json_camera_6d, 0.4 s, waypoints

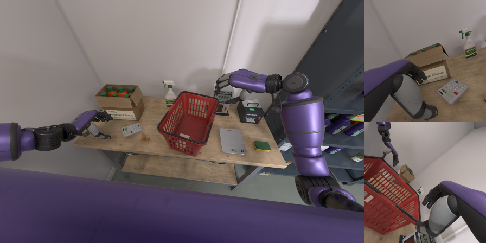R 268 -160 776, -27 25 93, -79 -60 -7, 72, tips 27 33 217, 37 131 220, 7 131 219, -22 132 213, -48 135 191. L -521 41 856, 22 36 90, 20 89 -41, 116, tips 26 -11 217, 37 -153 220, 7 -153 219, -22 -153 213, -47 -154 191. Camera 1673, 0 -68 -73
{"right": {"position": [0.268, -0.160, 0.776], "rotation": [-0.543, 0.756, -0.366, -0.794, -0.604, -0.067], "gripper": 0.072, "thumb": [0.027, 0.033, 0.217], "index": [0.037, 0.131, 0.220], "middle": [0.007, 0.131, 0.219], "ring": [-0.022, 0.132, 0.213], "little": [-0.048, 0.135, 0.191]}, "left": {"position": [-0.521, 0.041, 0.856], "rotation": [0.953, -0.275, -0.126, 0.202, 0.890, -0.410], "gripper": 0.116, "thumb": [0.026, -0.011, 0.217], "index": [0.037, -0.153, 0.220], "middle": [0.007, -0.153, 0.219], "ring": [-0.022, -0.153, 0.213], "little": [-0.047, -0.154, 0.191]}}

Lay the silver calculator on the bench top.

{"right": {"position": [0.211, -0.085, 0.739], "rotation": [-0.370, 0.685, -0.627, -0.837, -0.539, -0.096], "gripper": 0.072, "thumb": [0.027, 0.033, 0.217], "index": [0.037, 0.131, 0.220], "middle": [0.007, 0.131, 0.219], "ring": [-0.022, 0.132, 0.213], "little": [-0.048, 0.136, 0.191]}, "left": {"position": [-0.474, 0.042, 0.903], "rotation": [0.906, -0.353, 0.235, 0.424, 0.752, -0.505], "gripper": 0.121, "thumb": [0.026, -0.008, 0.217], "index": [0.037, -0.156, 0.220], "middle": [0.007, -0.156, 0.219], "ring": [-0.022, -0.157, 0.213], "little": [-0.048, -0.160, 0.190]}}
